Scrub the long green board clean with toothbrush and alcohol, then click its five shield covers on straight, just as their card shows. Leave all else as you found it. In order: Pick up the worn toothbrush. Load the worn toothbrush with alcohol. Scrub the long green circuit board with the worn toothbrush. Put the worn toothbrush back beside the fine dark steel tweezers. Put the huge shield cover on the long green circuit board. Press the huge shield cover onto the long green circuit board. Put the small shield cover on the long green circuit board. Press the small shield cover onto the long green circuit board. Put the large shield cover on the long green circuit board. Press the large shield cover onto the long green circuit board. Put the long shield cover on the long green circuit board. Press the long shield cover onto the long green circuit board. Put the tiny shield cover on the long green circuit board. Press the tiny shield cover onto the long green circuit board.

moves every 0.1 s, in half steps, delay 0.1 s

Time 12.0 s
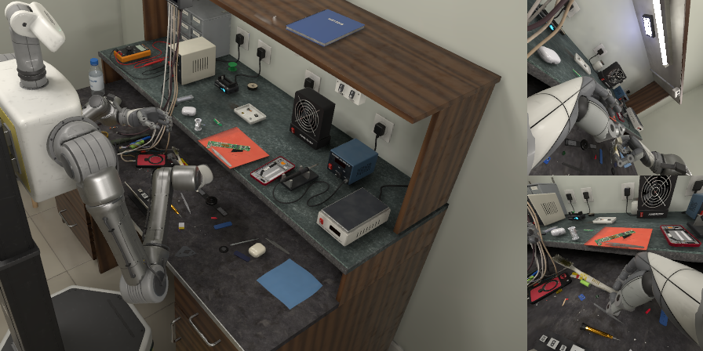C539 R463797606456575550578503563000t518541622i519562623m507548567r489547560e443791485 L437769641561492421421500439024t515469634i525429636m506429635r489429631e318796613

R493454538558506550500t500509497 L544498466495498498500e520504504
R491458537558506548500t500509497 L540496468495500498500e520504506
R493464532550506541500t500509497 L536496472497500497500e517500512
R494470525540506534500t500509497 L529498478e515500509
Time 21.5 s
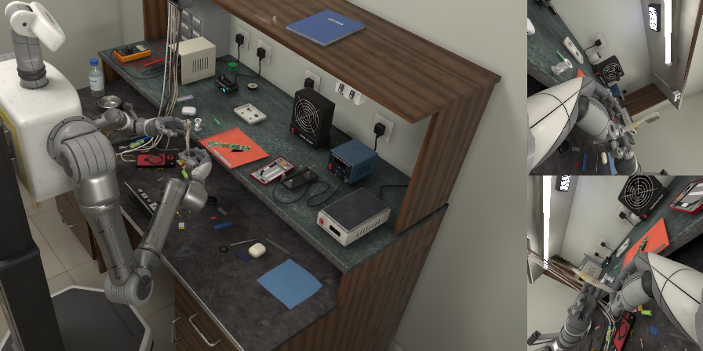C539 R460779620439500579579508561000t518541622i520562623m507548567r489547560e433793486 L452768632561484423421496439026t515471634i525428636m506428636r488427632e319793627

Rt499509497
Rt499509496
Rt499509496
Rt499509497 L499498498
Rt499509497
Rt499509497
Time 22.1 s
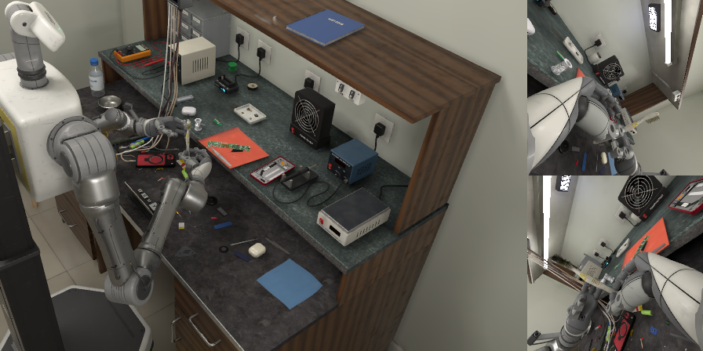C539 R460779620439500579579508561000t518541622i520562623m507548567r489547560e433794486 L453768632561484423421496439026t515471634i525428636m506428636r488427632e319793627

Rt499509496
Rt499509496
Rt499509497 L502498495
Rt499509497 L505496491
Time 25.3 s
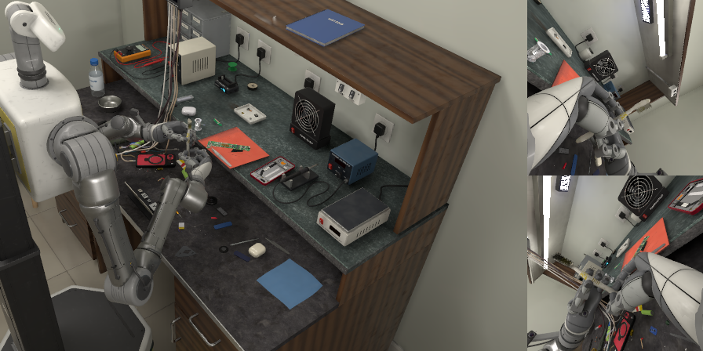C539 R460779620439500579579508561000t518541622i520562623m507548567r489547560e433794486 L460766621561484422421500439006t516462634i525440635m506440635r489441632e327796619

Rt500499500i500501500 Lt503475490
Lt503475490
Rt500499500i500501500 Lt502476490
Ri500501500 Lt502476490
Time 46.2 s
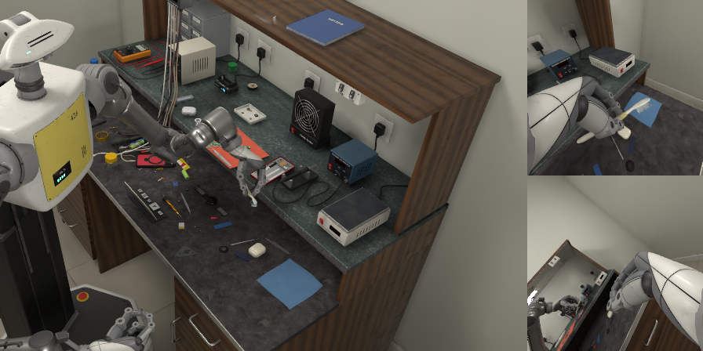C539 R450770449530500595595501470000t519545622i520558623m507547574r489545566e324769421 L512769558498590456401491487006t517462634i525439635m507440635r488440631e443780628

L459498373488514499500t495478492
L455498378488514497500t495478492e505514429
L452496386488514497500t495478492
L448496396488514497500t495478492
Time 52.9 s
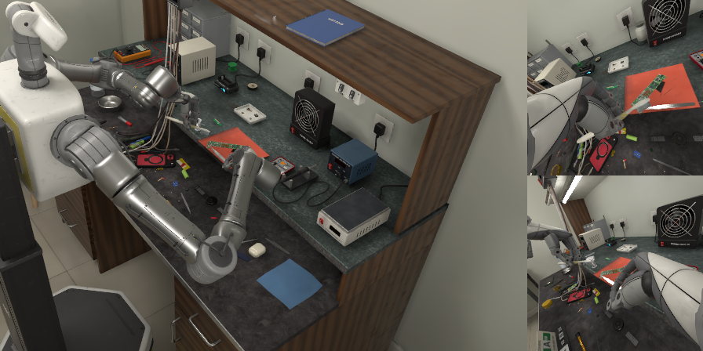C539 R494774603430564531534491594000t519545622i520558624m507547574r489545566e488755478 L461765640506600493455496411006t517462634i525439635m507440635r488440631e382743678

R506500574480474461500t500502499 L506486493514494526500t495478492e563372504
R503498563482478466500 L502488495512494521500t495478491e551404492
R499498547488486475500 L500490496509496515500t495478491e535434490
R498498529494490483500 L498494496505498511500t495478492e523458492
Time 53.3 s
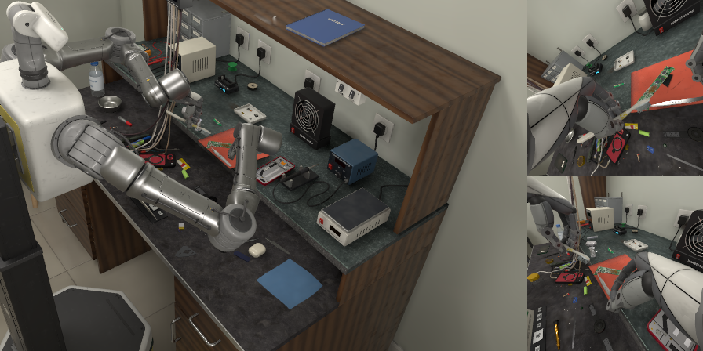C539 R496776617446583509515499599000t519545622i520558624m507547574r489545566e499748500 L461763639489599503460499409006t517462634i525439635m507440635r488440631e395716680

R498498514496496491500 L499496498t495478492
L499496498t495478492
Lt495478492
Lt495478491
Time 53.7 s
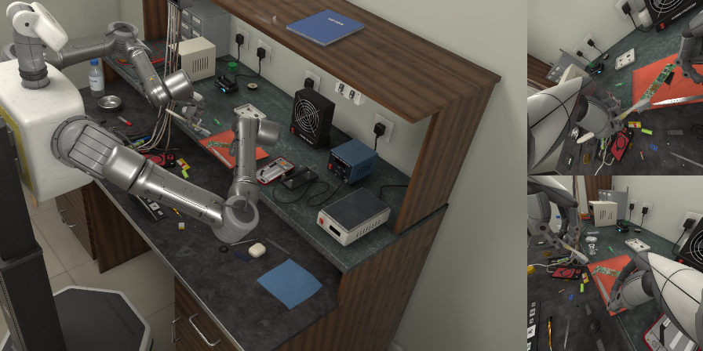C539 R497776620450586506512500599000t519545622i520558624m507547574r489545566e501746506 L462762639486599505460499408006t517462634i525439635m507440635r488440631e398710679

Lt495478491
Lt495478492
Lt495478492
Lt495478492
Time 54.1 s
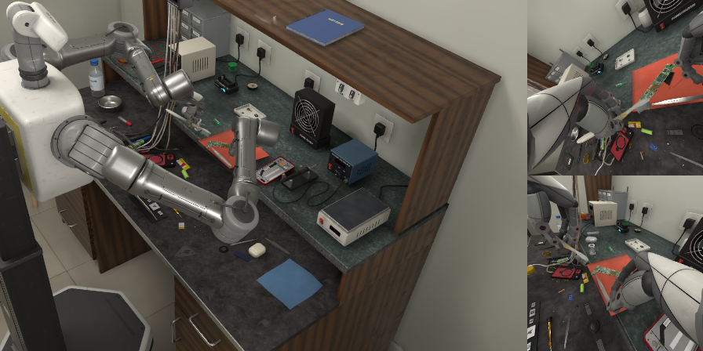C539 R497776619450586506512500599000t519545622i520558624m507547574r489545566e501746506 L462762639486599505460499408006t517462634i525439635m507440635r488440631e398710679

Ri500499499 Lt495478492
Lt495478492
R496498500 Lt495478491
R495498503i500498499 Lt495478491
Lt495478492
Lt495478492
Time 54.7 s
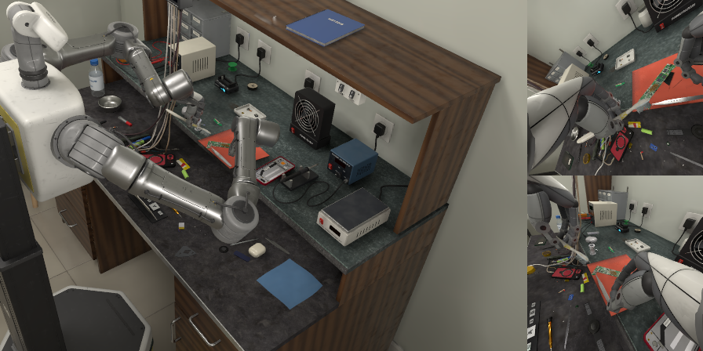C539 R496776620450586506512500599000t519545622i520558623m507547574r489545566e501746506 L462762639486599505460499408006t517462634i525439635m507440635r488440631e398710679

Lt495478492
Lt495478492
R496498502 L498498501t495478492e502492499
R501500511 L506500508t495478491e503476501
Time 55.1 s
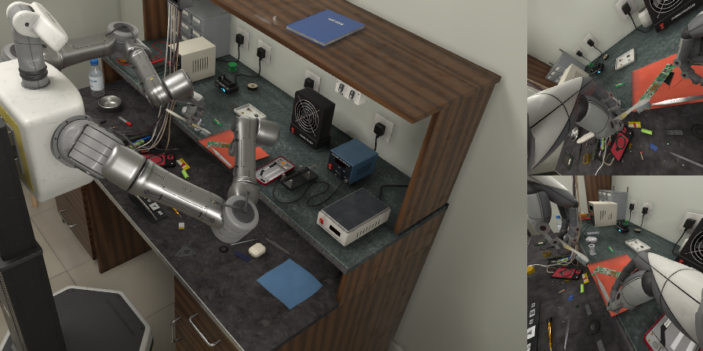C539 R496776620450586506512500599000t519545622i520558623m507547574r489545566e501746506 L462762639486599505460499408006t517462634i525439635m507440635r488440631e398710679

R509506524 L520504519t495478491e508458498
R521514545 L538508535t495478492e508446498
R529520564 L553508548t495478492e513438494
R532522573 L563510555t495478492e516452488
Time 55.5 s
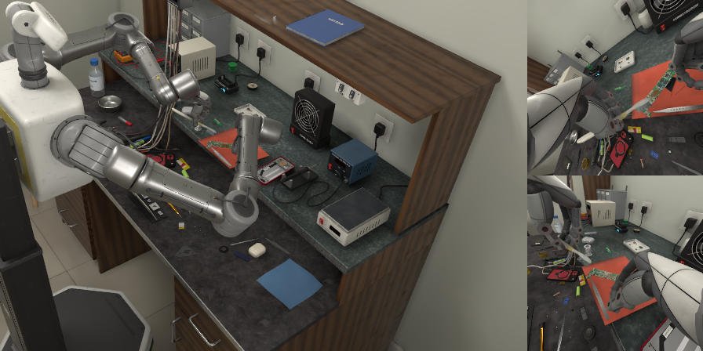C539 R500778627450586506512500599000t519545622i520558623m507547574r489545566e501746512 L468764644485599505460498408006t517462634i525439635m507440635r488440631e399702679

R534524573501500497500 L562516553t495478492e516486488
R537530566 L544536539t495478492e516520488
R538536558501500497500 L527552525t495478491
R527532538 L512548512t495478491
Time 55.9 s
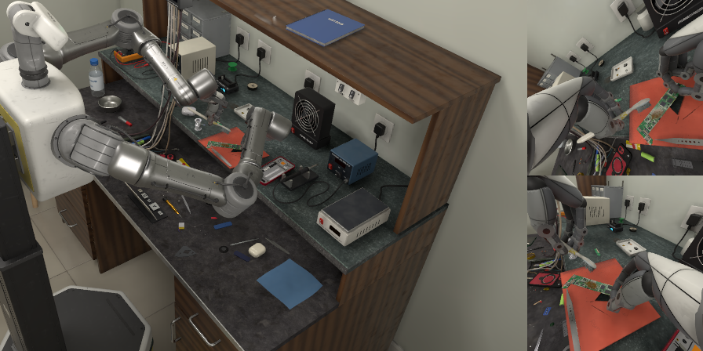C539 R508785641450586505512500599000t519545622i520558623m507547574r489545566e499745529 L479770654485599504460498408006t517462634i525439635m507440635r488440631e403698676

R512526516 L501534502t495478492
R503516503 L497516497t495478492
R499508498 Lt495478492
Lt495478492
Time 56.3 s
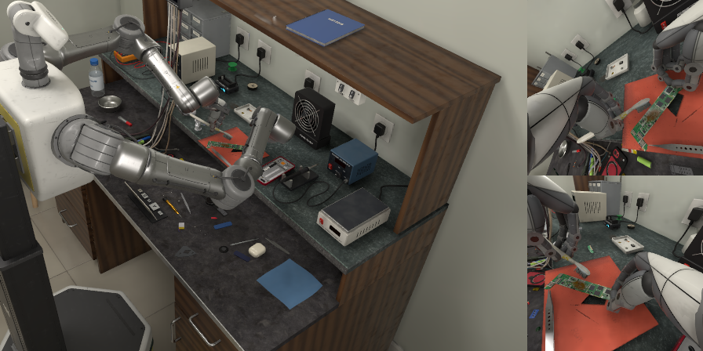C539 R511790645450586506511500599000t519545622i520558623m507547574r489545566e497745537 L481776655486599504460498408006t517462634i525439635m507440635r488440631e403703675

Lt495478492
Lt495478491
Ri500498499 Lt495478491
Lt495478492
Lt495478492
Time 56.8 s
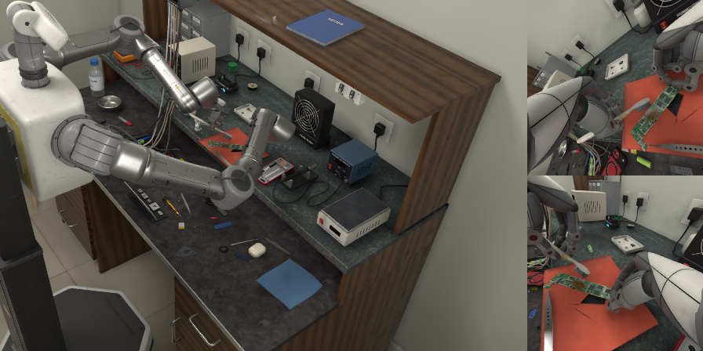C539 R511790645450587506512500599000t519545622i520558623m507547574r489545566e497745537 L481776655486599505460498408006t517462634i525439635m507440635r488440631e403703675

Lt495478492
R497500499 Lt495478492
R497502499 Lt495478492
Lt495478492
Rt501506498i501494498r500500499 Lt495478491
Rt502510497i502491496m500501498r500500498 Lt495478491
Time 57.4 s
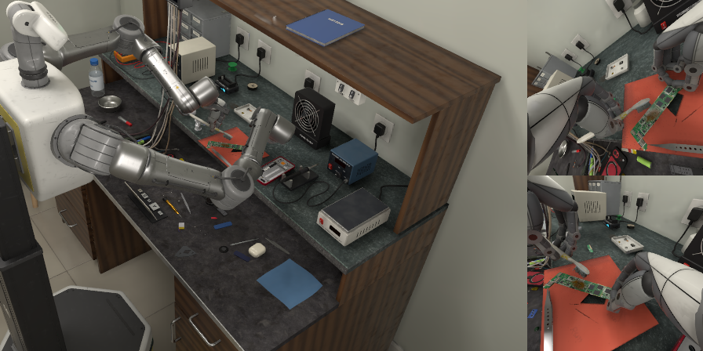C539 R511790645451587506512500599000t519545621i520558623m507547574r489545566e497746537 L481776655486599505460499408006t517462634i525439635m507440635r488440631e403703675

Ri502491496m500500497r500501497 Lt495478492
Ri501491496m500500497r500501497 Lt495478492
Rm500500497r500501497 Lt495478492
Rt501509497i501490496 L497500499t495478492
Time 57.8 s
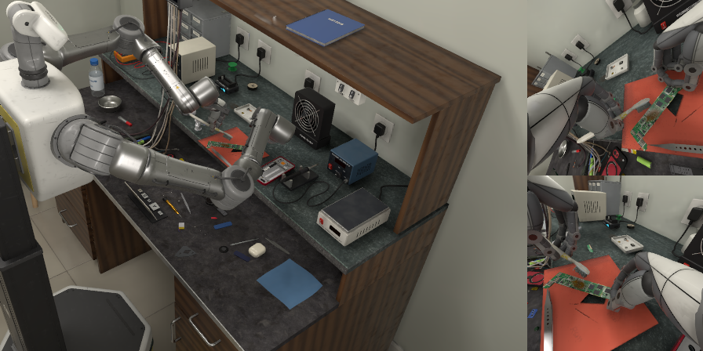C539 R511790645451587506512500599000t519546621i521557623m507547571r489546563e497746537 L481776655486599505460499408006t517462634i525439635m507440635r488440631e403703675

Rt501510497m500501498 L498506490502500504500t495478492
Rt501510496 L498512481503500505500t495478491
Rt501510496 L498522477503500505500t495478491
Rt501510496i501490495 L498528481503498505500t495478492
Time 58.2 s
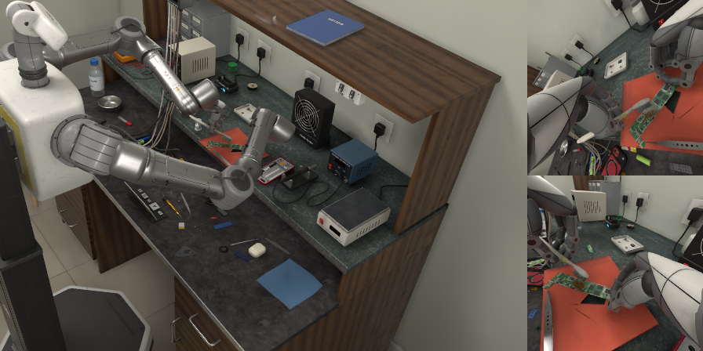C539 R511790645451587506512500599000t519546622i521557624m507548568r489546561e497745537 L480778653484599505460499408006t517462634i525439635m507440635r488440631e405704674

Rt501510496 L495526489t495478492
Rt501510496 L489516501t495478492
Rt501510496 L477508506t495478491
Rt501510496 L466502511t495478491e483498516
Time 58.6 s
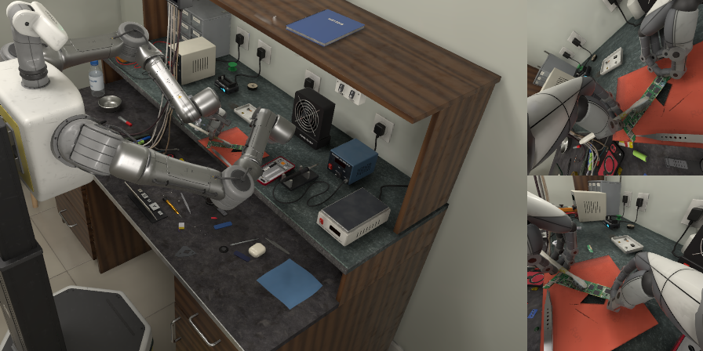C539 R511790645450587506512500599000t519546622i521557624m507548568r489546561e497745537 L480783651481598506461499408006t517462634i525439635m507440635r488440631e407707672

Rt501510496 L460500514t495478491e479492521
Rt501510496 L463498511t495478492m499508496
Rt501510496 L478490506t495478492
Rt501510496 L502482499t495478492
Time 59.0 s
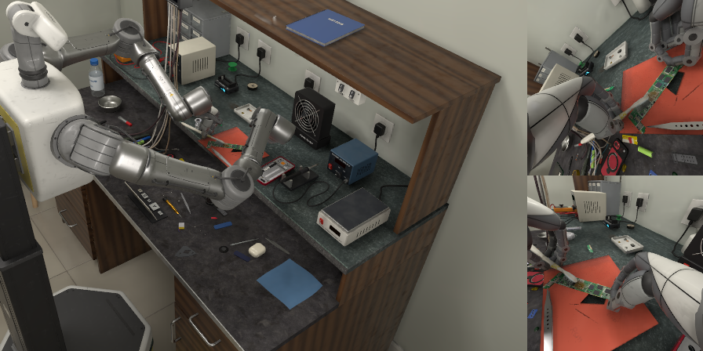C539 R511790645451587506512500599000t519546622i521557624m507548568r489546561e497746537 L473783653482598506461499408006t517462634i525439635m507440635r488440631e402706676

Rt501510496 L536484488t495478491
Rt501510496 L554494479t495478491
Rt501510496 L537508485t495478492m499507497
Rt501510496 L505516497t495478492
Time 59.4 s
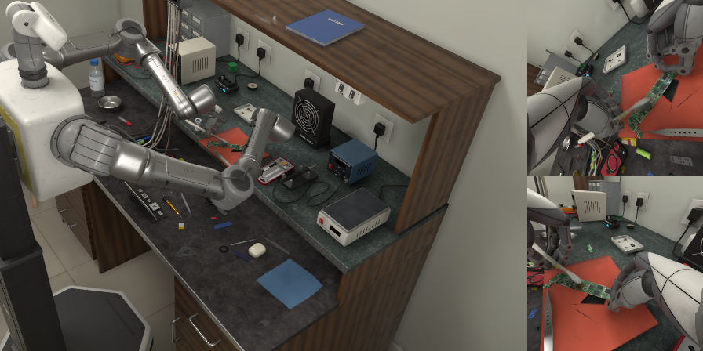C539 R511790645451587506512500599000t519546622i521557624m507548568r489546561e497746537 L478781651481598506461498408006t517462634i525439635m506440635r488440631e406706673

Rt501510496 L477512508t495478492r500501500
Rt501510496 L464504512t495478492
Rt501510496 L460500514t495478491r500502499
Rt501510496 L463498511t495478491e482494517
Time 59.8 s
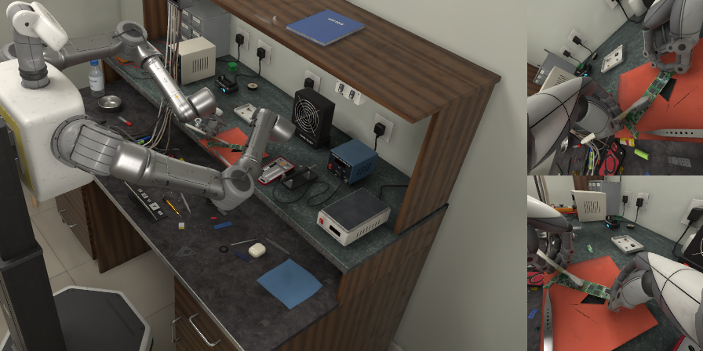C539 R511790645451587506512500599000t519546622i521557624m507548568r489546561e497746537 L477783652482598506461499408006t517462634i525439635m506440635r488440631e405707674

Rt501510496 L480488505t495478491
Rt501510496 L503480497t495478492
Rt501510496 L534486487t495478492
Rt501510496 L553496482t495478492r500501500
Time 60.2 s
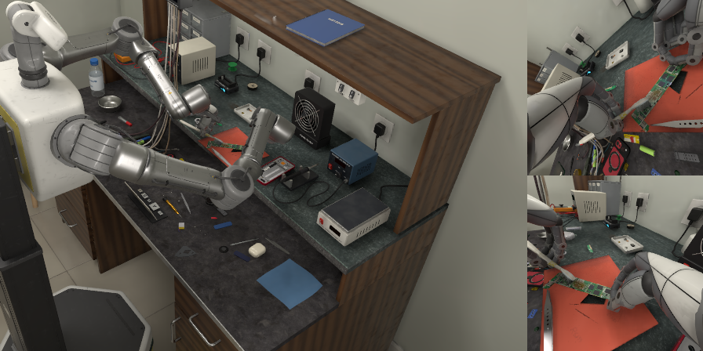C539 R511790645451587506512500599000t519546622i521557624m507548568r489546561e497746537 L473781653482598506461499408006t517462634i525439635m506440635r488440630e402705676

Rt501510496 L538508487t495478491
Rt501510496 L505516497t495478491
Rt501510496 L477512508t495478491
Rt501510496 L464504512t495478492r500502499
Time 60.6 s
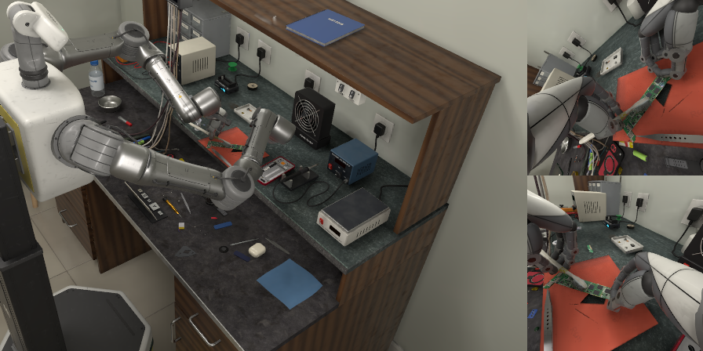C539 R511790645450587506512500599000t519546622i521557624m507548568r489546561e497746537 L480782651481598506461498408006t517462634i525439635m506440635r488440631e407707672

Rt501510496 L459500512t495478492
Rt501510496 L463498511t495478492e482494517
Rt501510496 L480488505t495478492
Rt501510496 L504480498t495478491
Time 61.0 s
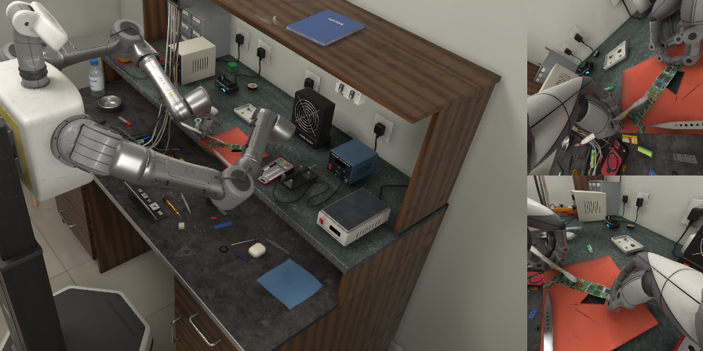C539 R511790645451587506512500599000t519546622i521557624m507548568r489546561e497746537 L473783653482598506461499408006t516462634i525439635m506440635r488440631e402707676

Rt501510496 L534486487t495478491
Rt501510496 L553496482t495478491r500501500
Rt501510496 L537508485t495478492
Rt501510496 L505516497t495478492
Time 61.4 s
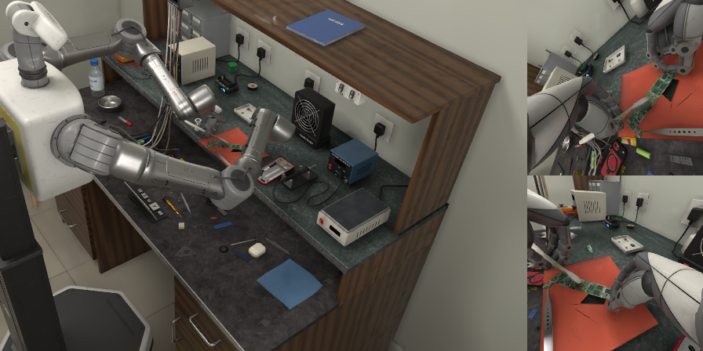C539 R511790645451587506512500599000t519546622i521557624m507548568r489546561e497745537 L478781651481598506461498408006t517462634i525439635m506440635r488440631e406706673

Rt501510496 L477512508t495478492
Rt501510496 L464504512t495478492r500502499
Rt501510496 L460500514t494478492e477494522
Rt501510496 L463498511t494478491
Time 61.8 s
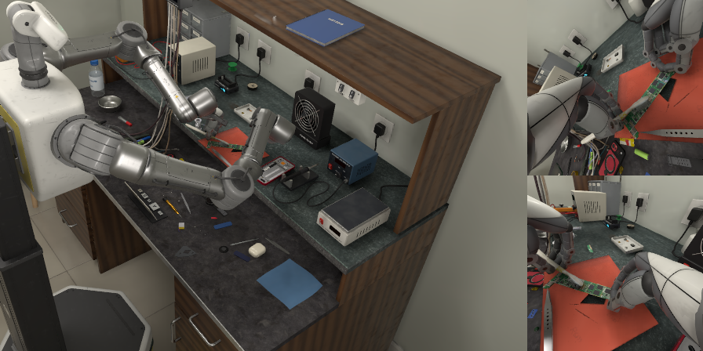C539 R511790645451587506512500599000t519546622i521557624m507548568r489546561e497745537 L477783652482598506461499408006t516462634i525440635m506440635r488440631e405707674

Rt501510496 L480488505t494478491
Rt501510496 L501482497501500502500t494478491
Rt501510496 L534484489t494478492
Rt501510496 L553494482t494478492
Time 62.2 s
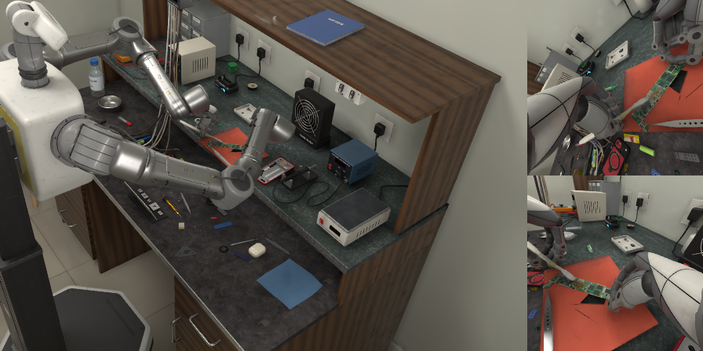C539 R511790645451587506512500599000t519546622i521557624m507548568r489546561e497745537 L473781653482598507461499408006t517462634i525439635m506440635r488441631e402705676

Rt501510496 L537508485t494478492
Rt501510496 L505516496t494478492
Rt501510496 L477512508t494477491
Rt501510496 L464504512t494477491
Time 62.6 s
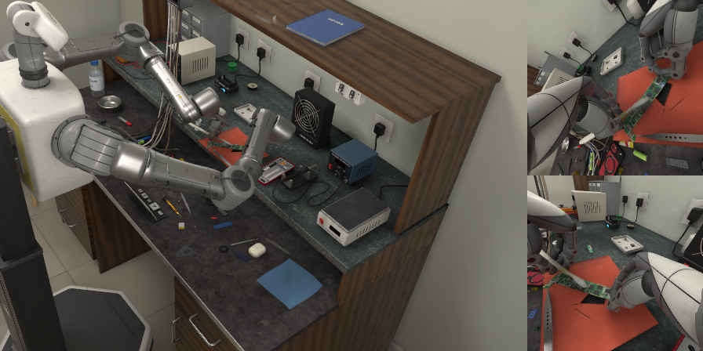C539 R511790645450587506512500599000t519546622i521557624m507548568r489546561e497745537 L480782651481598507461499408006t516462634i525440635m506440635r488441631e407707672

Rt501510496 L460500514t494478491
Rt501510496 L465498510t494478492e480494518
Rt501510496 L480488505t494478492e491488509
Rt501510496 L503482497t494478492e504486498
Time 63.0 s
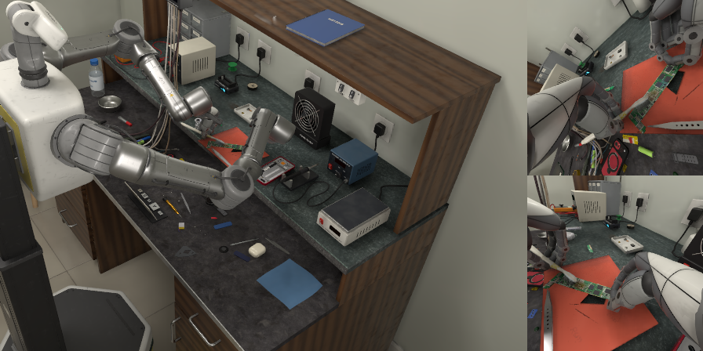C539 R511790645451587506512500599000t519546622i521557624m507548568r489546561e497745537 L473783653482598507461499408006t517462634i525439635m506440635r488440631e402707676

Rt501510496 L534486489t494478491
Rt501510496 L553496482t494477491r500501500
Rt501510496 L538506487t494478491
Rt501510496 L505516496t494478492
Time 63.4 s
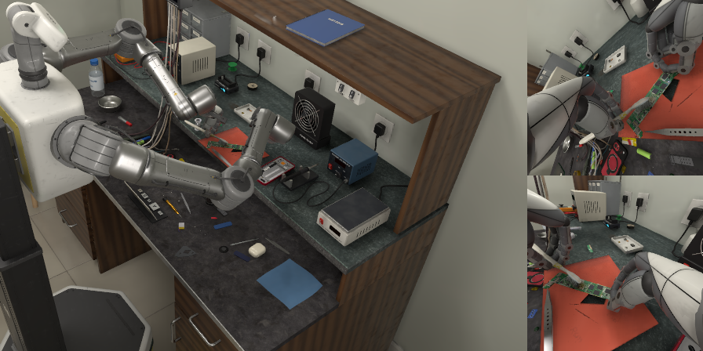C539 R511790645451587506512500599000t519546622i521557624m507548568r489546561e497746537 L478781651481598507461499408006t517462634i525439635m506440635r488440631e406705673

Rt501510496 L477512508t494478492
Rt501510496 L464504512t494478492r501502499
Rt501510496 L460500514t494478491
Rt501510496 L463498511t494478491
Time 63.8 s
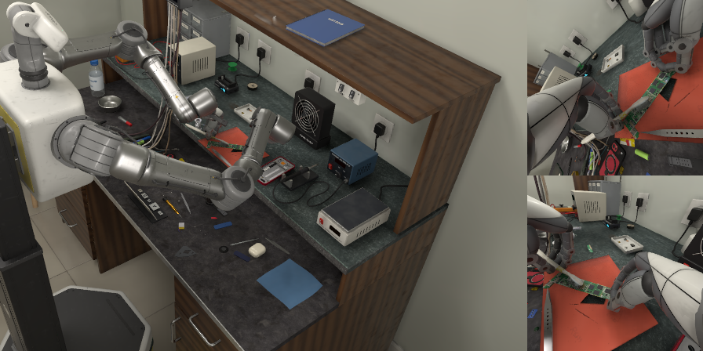C539 R511790645451587506512500599000t519546622i521557624m507548568r489546561e497746537 L476783652481598507461499408006t516462634i525440635m506440635r488440631e405707674

Rt501510496 L480488505t494478492
Rt501510496 L503482497t494478492
Rt501510496 L535484486t494478492e527488477
Rt501510496 L553496482t494478491
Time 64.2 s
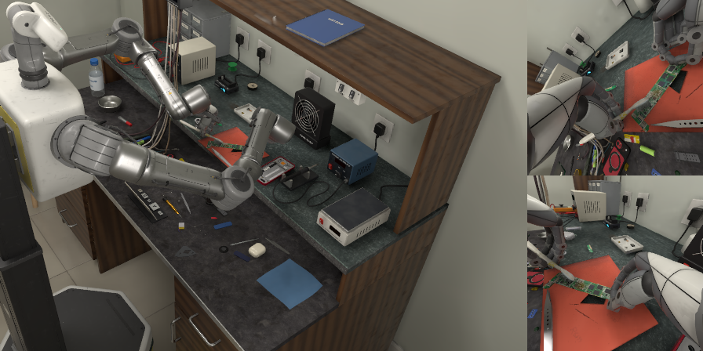C539 R511790645451587506512500599000t519546622i521557624m507548568r489546561e497746537 L473781653482598507461499408006t516462634i525439635m506440635r489440631e402706676

Rt501510496 L536508488t494477491
Rt501510496 L505516497t494478491
Rt501510496 L477512506t494478492m500507496
Rt501510496 L463504511t494478492
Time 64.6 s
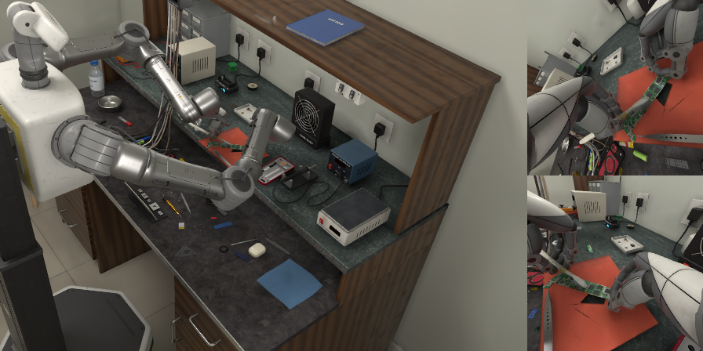C539 R511790645450587506512500599000t519546622i521557624m507548568r489546561e497746537 L480783651481598507461499408006t517462634i525439635m506440635r489440631e407707671

Rt501510496 L460500514t494478492
Rt501510496 L464498512t494478491
Rt501510496 L480488505t494477491
Rt501510496 L503482497t494478491
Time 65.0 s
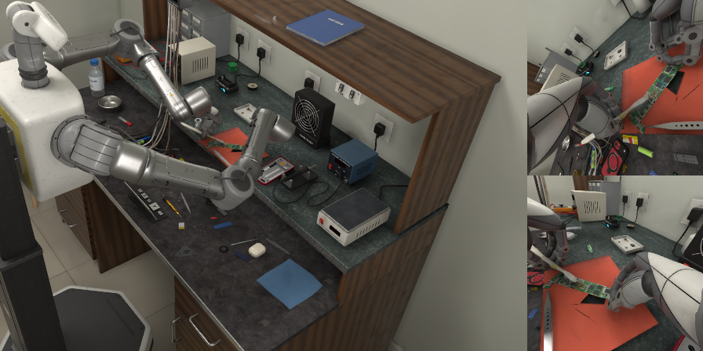C539 R511790645451587506512500599000t519546622i521557624m507548568r489546561e497746537 L473783653482598507461499408006t516462634i525440635m506440635r489440631e402707676

Rt501510496 L536484488t494478491e528490476
Rt501510496 L553494482t494478492e540496464
Rt501510496 L539498484t494478492
Rt501510496 Lt494478492
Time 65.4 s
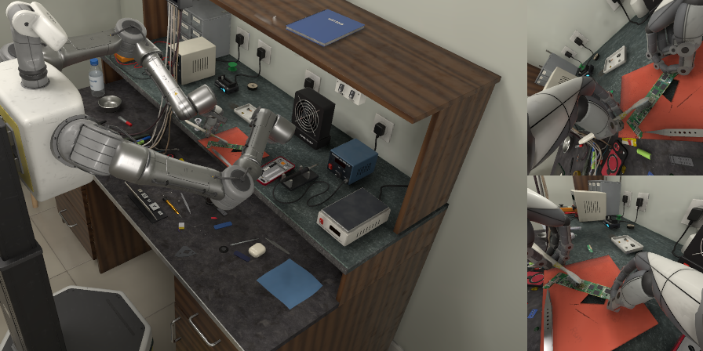C539 R511790645451587506512500599000t519546622i521557624m507548568r489546561e497746537 L478781651481598507461499408006t516462634i525440635m506440635r489440631e406705673

Rt501510496 Lt494477492
Rt501510496 Lt494477492
Rt501510496 L496500502t494477492
Rt501510496 L496510502t494477491
